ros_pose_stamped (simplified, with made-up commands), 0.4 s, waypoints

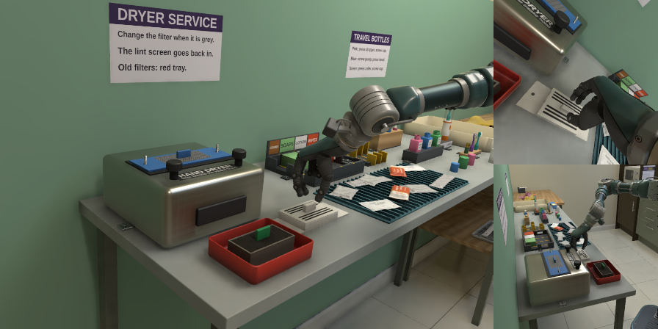R 411 -441 61, 0 -1 -100, 82 -57 0, 26, tips 15 26 124, 24 67 125, 6 67 126, -10 40 66, -21 40 59. Base. Camera 404 398 372, 17 -94 -30, -98 -20 8
pose: {position: {x: 0.4111, y: -0.4406, z: 0.0611}, orientation: {x: 0.887, y: 0.463, z: -0.003, w: 0.004}}
gripper: {position: 0.0258}
thumb: {thumb_x: 0.0146, thumb_y: 0.0261, thumb_z: 0.1243}
index: {index_x: 0.0238, index_y: 0.0670, index_z: 0.1254}
middle: {middle_x: 0.0059, middle_y: 0.0668, middle_z: 0.1256}
ring: {ring_x: -0.0099, ring_y: 0.0405, ring_z: 0.0657}
little: {little_x: -0.0211, little_y: 0.0396, little_z: 0.0592}
base: {forward: 0.0000, left: 0.0000, turn_left: 0.000}

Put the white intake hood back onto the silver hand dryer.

pose: {position: {x: 0.4105, y: -0.4408, z: 0.0372}, orientation: {x: 0.887, y: 0.462, z: -0.002, w: 0.003}}
index: {index_x: 0.0238, index_y: 0.0671, index_z: 0.1254}
middle: {middle_x: 0.0059, middle_y: 0.0669, middle_z: 0.1256}
ring: {ring_x: -0.0099, ring_y: 0.0413, ring_z: 0.0659}
little: {little_x: -0.0209, little_y: 0.0396, little_z: 0.0593}
